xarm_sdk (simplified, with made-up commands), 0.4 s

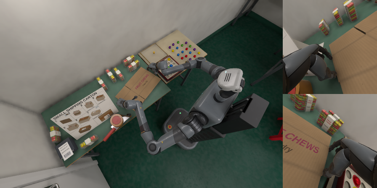R 636 -80 816, 1 4 -100, 100 -7 1, 43, tips 15 6 123, 27 87 125, 6 44 75, -13 40 67. L 612 365 819, 2 0 -100, -98 -18 -2, 27, tips 17 -17 124, 26 -77 125, 6 -44 73, -13 -40 64. Base. Camera 208 538 1968, 27 -29 -92, -76 -65 -2
right.set_servo_cartesian([636.1, -80.1, 815.8, 179.6, -2.1, 86.2])
right.set_gripper_position(380)
right.move_thumb(14.9, 5.8, 123.2)
right.move_index(27.2, 86.5, 125.0)
right.move_middle(5.6, 43.8, 74.6)
right.move_ring(-13.1, 40.2, 66.7)
left.set_servo_cartesian([612.1, 365.0, 818.7, -179.1, -0.1, -79.5])
left.set_gripper_position(237)
left.move_thumb(17.0, -16.9, 123.6)
left.move_index(26.2, -76.7, 124.9)
left.move_middle(5.6, -43.7, 72.5)
left.move_ring(-13.2, -40.2, 64.4)
base.move(0.0, 0.0, 0.0)

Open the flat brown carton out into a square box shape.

right.set_servo_cartesian([636.7, -80.2, 818.4, 179.6, -2.1, 86.0])
right.set_gripper_position(68)
right.move_thumb(18.1, 29.5, 121.4)
right.move_index(25.4, 63.4, 122.5)
right.move_middle(5.6, 43.9, 70.0)
right.move_ring(-13.1, 40.3, 62.1)
left.set_servo_cartesian([612.5, 364.3, 818.5, -179.1, -0.1, -79.5])
left.set_gripper_position(399)
left.move_thumb(16.9, -6.4, 123.4)
left.move_index(27.7, -92.0, 124.2)
left.move_middle(5.6, -43.9, 75.1)
left.move_ring(-13.2, -40.4, 66.9)
base.move(0.1, 0.0, 0.0)
